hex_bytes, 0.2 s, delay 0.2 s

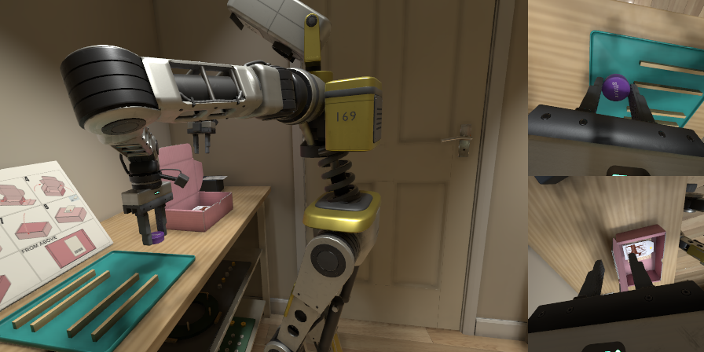R -272 104 1105, -5 98 -17, 96 0 -29, 40. L -277 249 579, 0 100 0, -29 0 -96, 41. Base. Camera 1141, -1 20 98, 100 6 0

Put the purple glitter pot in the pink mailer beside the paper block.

800800800800800800A237015BA79C800800800A46800800800
